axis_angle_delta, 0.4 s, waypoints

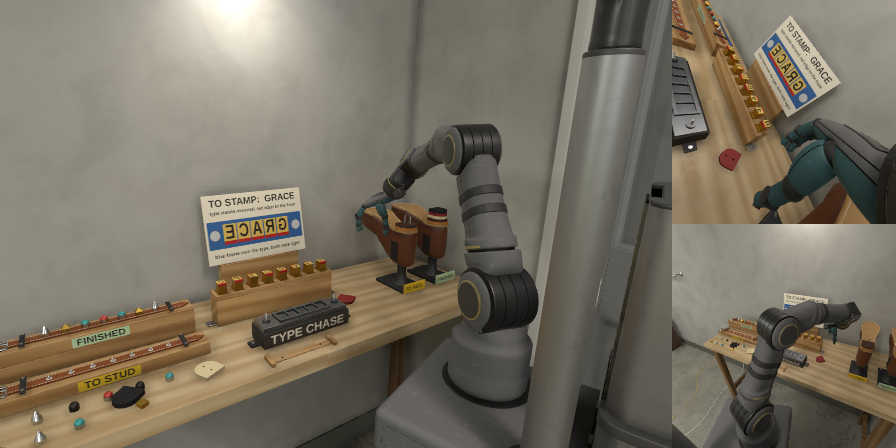R 475 -268 220, 0 0 -100, 99 13 0, 66, tips 12 0 105, 18 78 106, 4 79 105. Base. Camera -108 665 527, 58 -77 -26, -79 -61 2

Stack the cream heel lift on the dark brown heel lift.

position: 2.3 14.9 -4.0; rotation: 0.00 0.01 1.00 29.7; gripper: 6.6; thumb: 0.0 0.0 0.0; index: 0.0 0.0 0.0; middle: 0.0 0.0 0.0
base: 0.0 0.0 0.0
